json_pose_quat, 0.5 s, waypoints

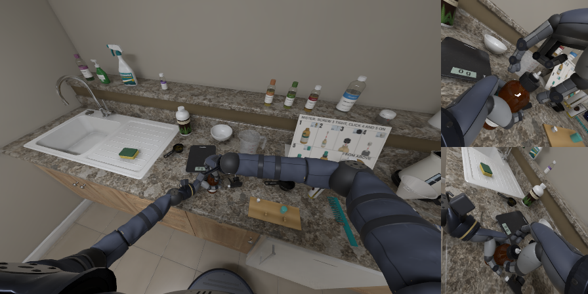R 510 101 1056, 4 3 -100, 78 63 5, 51, tips 15 14 124, 24 80 126, 7 80 125, -10 40 66, -22 39 60. L 520 70 976, 10 -94 -31, -99 -11 1, 17, tips 16 -23 123, 21 -57 124, 4 -52 125, -12 -61 121, -27 -74 109. Base. Head 8 45. Camera 130 11 1616, 70 10 -71, 14 -99 0
{"right": {"position": [0.510, 0.101, 1.056], "rotation": [0.013, 0.432, 0.902, 0.022], "gripper": 0.051, "thumb": [0.015, 0.014, 0.124], "index": [0.024, 0.080, 0.126], "middle": [0.007, 0.080, 0.125], "ring": [-0.010, 0.040, 0.066], "little": [-0.022, 0.039, 0.060]}, "left": {"position": [0.520, 0.070, 0.976], "rotation": [0.393, 0.605, -0.538, 0.436], "gripper": 0.017, "thumb": [0.016, -0.023, 0.123], "index": [0.021, -0.057, 0.124], "middle": [0.004, -0.052, 0.125], "ring": [-0.012, -0.061, 0.121], "little": [-0.027, -0.074, 0.109]}, "base": [0.000, 0.000, 0.000], "head": [0.138, 0.784]}

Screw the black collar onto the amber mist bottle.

{"right": {"position": [0.511, 0.101, 1.056], "gripper": 0.050, "index": [0.023, 0.080, 0.125], "little": [-0.021, 0.039, 0.059]}, "left": {"position": [0.520, 0.071, 0.976], "rotation": [0.393, 0.605, -0.539, 0.436], "gripper": 0.002, "thumb": [0.018, -0.048, 0.117], "index": [0.020, -0.042, 0.119], "middle": [0.005, -0.049, 0.123], "ring": [-0.012, -0.058, 0.120], "little": [-0.027, -0.072, 0.109]}, "head": [0.136, 0.784]}
